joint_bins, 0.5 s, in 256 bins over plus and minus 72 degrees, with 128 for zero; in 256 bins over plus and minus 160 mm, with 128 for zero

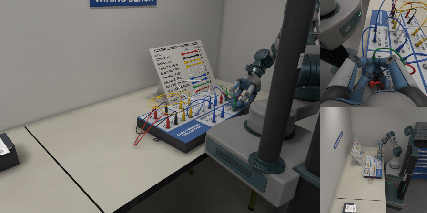R joints 90 -52 37 118 -54 54 25, 312 -123 890, -17 74 -65, 85 -22 -48, 5, tips 0 -14 156, 12 0 156, 0 10 154, -8 0 154. Torso joints 579. Base. Camera -371 663 1317, 79 -46 -41, -50 -86 0

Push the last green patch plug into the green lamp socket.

128 129 126 129 127 129 130 0 128 128 127 127 128 127 128 128 127 128 128 127 128 128 128 128
